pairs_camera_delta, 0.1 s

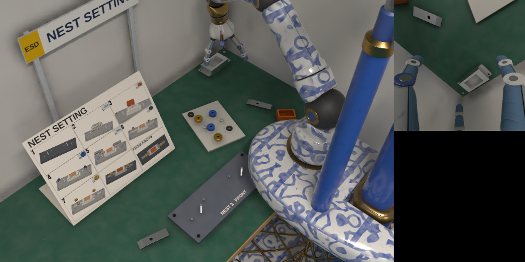R 106 -290 1684, 17 63 76, -85 -29 44, 142, tips 0 -82 147, 71 41 147, -71 41 147. Base. Camera 1214, 0 -66 -75

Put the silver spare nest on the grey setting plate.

position x=-25 y=-9 z=+8 rotation rx=+0.5 ry=-0.4 rz=+12.4 thumb thumb_x=+0 thumb_y=+0 thumb_z=+0 index index_x=+0 index_y=+0 index_z=+0 middle middle_x=+0 middle_y=+0 middle_z=+0 | base forward=+0 left=+0 turn_left=+0.0
